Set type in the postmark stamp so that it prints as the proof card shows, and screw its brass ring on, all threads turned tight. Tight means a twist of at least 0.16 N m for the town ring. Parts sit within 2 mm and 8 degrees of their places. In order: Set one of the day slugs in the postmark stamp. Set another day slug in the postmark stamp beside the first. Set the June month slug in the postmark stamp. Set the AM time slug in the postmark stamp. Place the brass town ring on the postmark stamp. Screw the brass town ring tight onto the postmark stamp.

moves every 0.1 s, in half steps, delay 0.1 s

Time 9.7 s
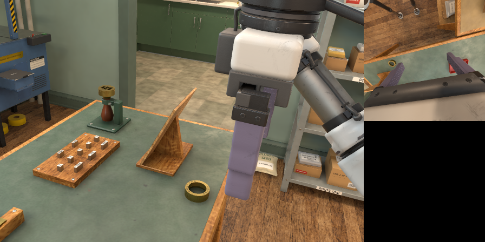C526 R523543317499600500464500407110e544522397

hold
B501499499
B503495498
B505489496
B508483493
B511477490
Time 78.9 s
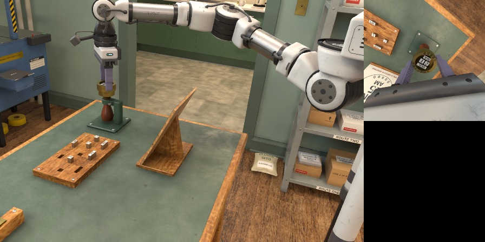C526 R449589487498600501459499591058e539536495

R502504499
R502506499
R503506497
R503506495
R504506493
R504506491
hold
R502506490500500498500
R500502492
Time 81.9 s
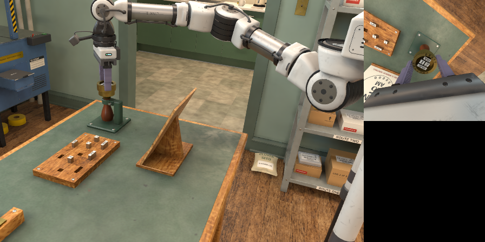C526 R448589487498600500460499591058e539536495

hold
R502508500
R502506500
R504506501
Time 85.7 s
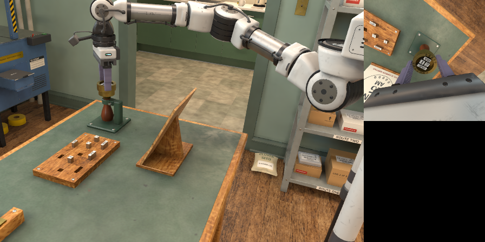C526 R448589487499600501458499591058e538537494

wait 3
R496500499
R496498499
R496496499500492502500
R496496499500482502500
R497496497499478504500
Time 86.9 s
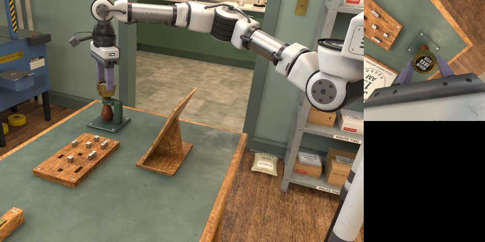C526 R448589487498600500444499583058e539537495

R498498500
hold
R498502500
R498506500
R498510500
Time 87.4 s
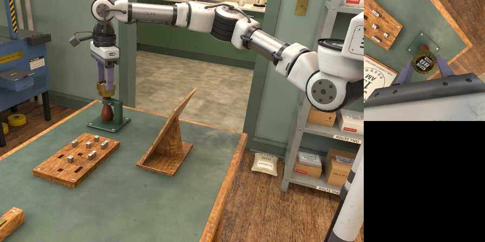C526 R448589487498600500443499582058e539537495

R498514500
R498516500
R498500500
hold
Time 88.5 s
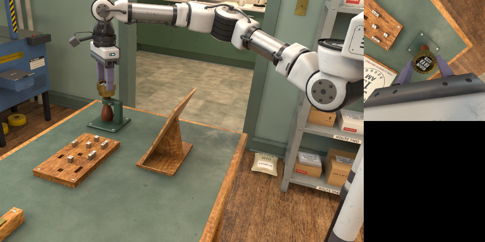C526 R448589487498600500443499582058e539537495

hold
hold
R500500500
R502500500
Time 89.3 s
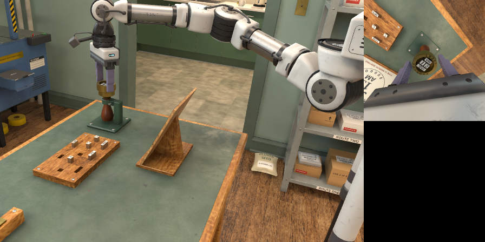C526 R448590487498600500443499582069e539537495

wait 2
R500500500500500500460
R500500500500500500460
R500500500500500500460
hold
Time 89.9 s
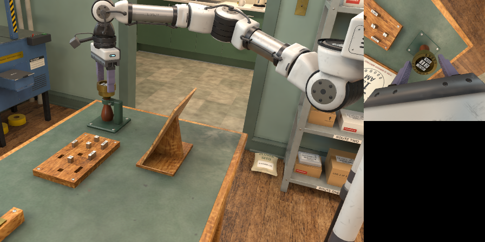C526 R448590487498600500443499582067e539537495

R500500500500500500460
R498500500500500502490
R500500500500500502490
R500500500500500500490
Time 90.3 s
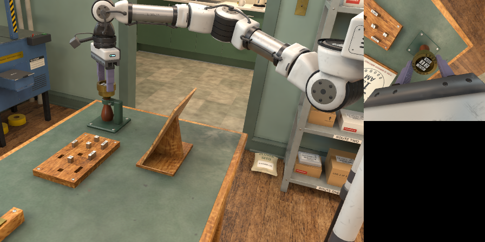C526 R448590487498600500443498582058e539537495

hold
hold
hold
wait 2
R498502500500544500500
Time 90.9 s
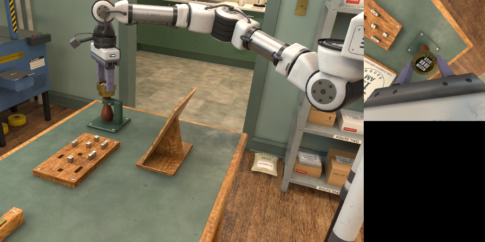C526 R448590487498600500443499582058e539537495

R498502500500588500500
R498504501500614502500
R498504501500616502500
R498504500500616502500
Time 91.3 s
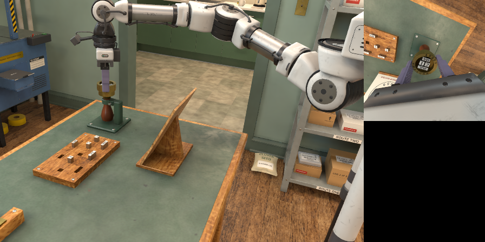C526 R448590487498600501488499599058e539536495

R498504500498614501500
R498504500498614501500
R499504498498616501500
R499504498498616501500
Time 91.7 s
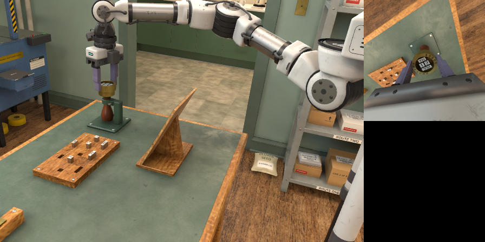C526 R448590487498600501571501571058e539533494

R499504498498614501500
R499504498497614503500
R497504497497616503500
R497504495497616503500
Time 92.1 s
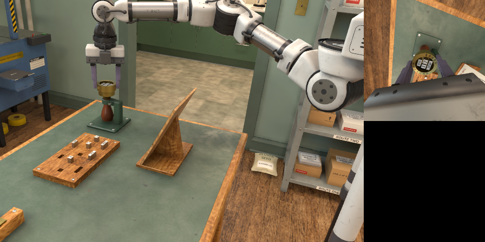C526 R449590488499600501600501508058e539531493

R497502495500614502500
R497502495500614502500
R495502497500608502510
R495502497500572502509
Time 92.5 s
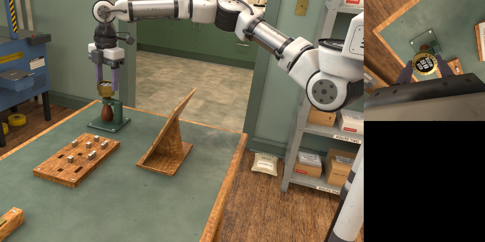C526 R449590487499600501575502434058e540528491

hold
hold
hold
hold
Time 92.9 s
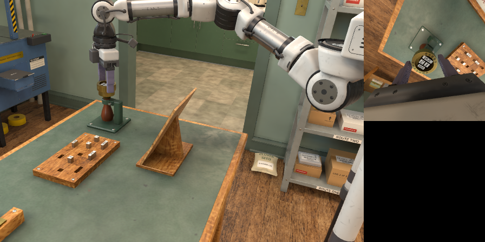C526 R448591487498600501550501414067e539527490

R500500500500492502500
R498500500500452500500
R498502500500408500500
R498502500500382500500
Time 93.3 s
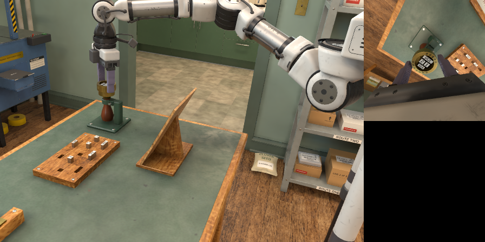C526 R448591487498600501567502426067e539528491

R500500500502376500500
R500500498502376500500
R500500498502376500500
R500500500502376500500
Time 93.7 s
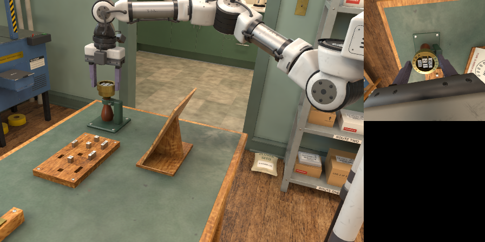C526 R448591487497600500600503502067e540532493

R500500500502374500500
R500502500502376499500e498510501
R500500500502376499500
R500500500500376500500
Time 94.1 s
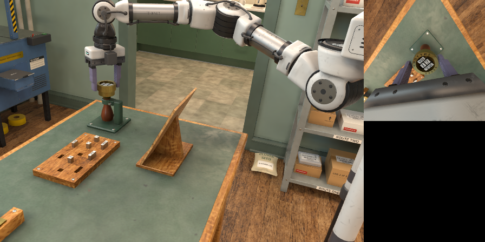C526 R448591487497600501571501571067e540534494

R500500500500376500500
R500502502502376500500
R498500500502374500500
R500500500502376499500
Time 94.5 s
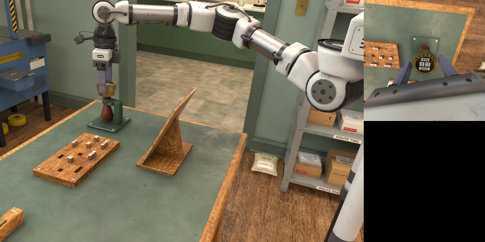C526 R448591487497600500492499600067e539537495

R500500498500376498500
R500500500500376500500
R500500500500376500500
R502500500502376500500
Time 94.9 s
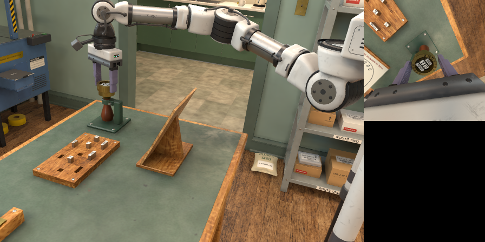C526 R448591487498600500419498558067e539539496

R500500498502374500500
R500500500502374500500
R498500500500376498500
R500500500500376498500
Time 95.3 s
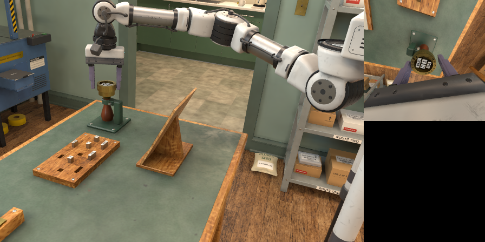C526 R448591487497600500407498465067e539542496

R500502500502384500460
R500500500502424500460
R500500500500468500460
R500500500500494500460
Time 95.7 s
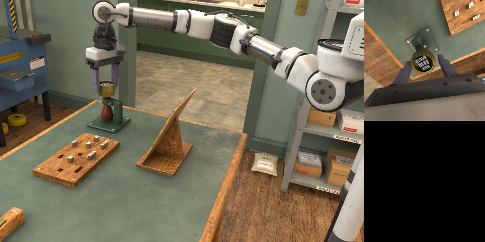C526 R448591487497600501446499416065e539543497

R499500498500500500490
R499500498500502500490
R499500498500502500490
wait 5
R497500495500548502500
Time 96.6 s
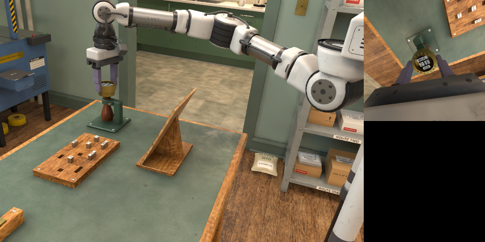C526 R448591487498600501448500415058e539543497

R499500496498596501500
R499500496498622501500
R499500496498626501500
R497500495498626501500
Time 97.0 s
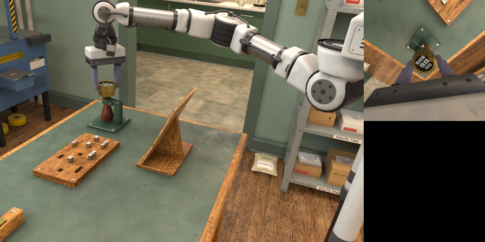C526 R449591487498600501408499461058e539542496

R497500495498626501500
R497500495497626503500
R497500495497626503500e504482499
R497500495499626504500
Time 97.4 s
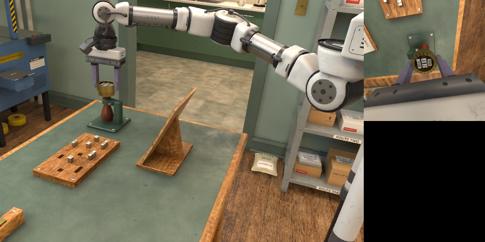C526 R449591487499600501411498545058e539539496

R497500497500626502500
R497500497500626502500
R497498497500626502500
R497498497500626502500
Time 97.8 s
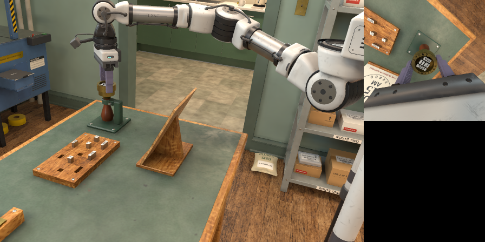C526 R449591487498600501466499594058e539537495

R497498497500628502500
R497498497499628504500
R497498495499626504500
R497498497500626502500
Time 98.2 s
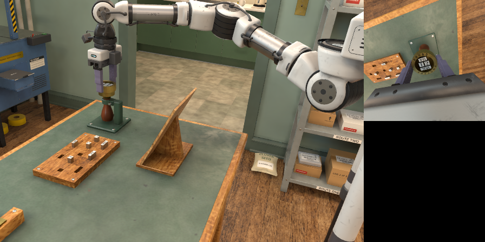C526 R449591487498600501550500587058e539535494

R497498495498626501500
R497498497498626501500
R497498497497626503500
R497498497497626503500
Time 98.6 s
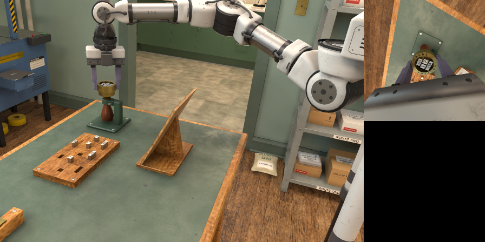C526 R449591487499600501598501519058e539532493

R495498497497626503500
R495498497499626504500
R495498497500618502510
R495498497500578502509
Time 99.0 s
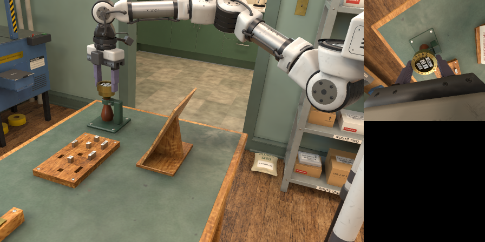C526 R449591487499600501578501437058e539529491

R495498497499534504500
hold
R498500500
hold
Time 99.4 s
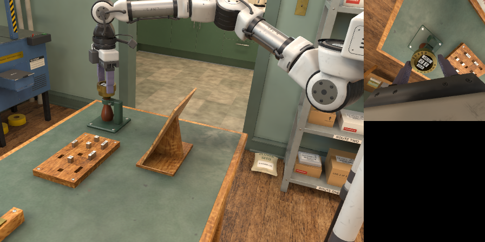C526 R448591486498600500552501415067e539527490

R501500502500494500500
R500500500500452500500
R500500500502408500500
R502500500502382500500
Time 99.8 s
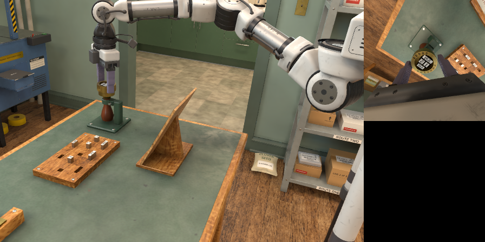C526 R448591487497600500562502421067e539528491

R502500500502376499500
R500500500502374499500
R498502500500374498500
R500500500500374500500
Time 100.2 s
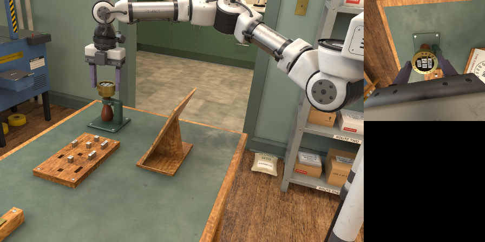C526 R448591487498600501600502494067e540531493

R500500500500376500500
R500500500502376500500
R500500500502376500500
R500500500502374500500
